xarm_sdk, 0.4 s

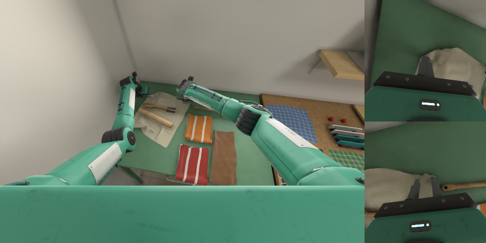R 778 -31 814, 43 -8 -90, -18 -98 0, 30. L 834 242 810, 45 -27 -85, -18 -96 21, 0. Base. Head 0 55. Camera 129 1 1505, 57 0 -82, 0 -100 0
right.set_servo_cartesian([778.2, -30.5, 813.8, 180.0, -25.9, -10.2])
right.set_gripper_position(231)
left.set_servo_cartesian([833.7, 241.7, 810.2, 166.1, -29.0, -3.7])
left.set_gripper_position(0)
base.move(0.0, 0.0, 0.0)
head.move(0.0, 55.1)

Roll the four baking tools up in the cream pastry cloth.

right.set_servo_cartesian([778.1, -30.3, 815.8, 180.0, -25.9, -10.2])
left.set_servo_cartesian([833.9, 241.9, 813.4, 166.0, -28.7, -3.7])
left.set_gripper_position(2)
base.move(0.1, 0.1, 0.0)
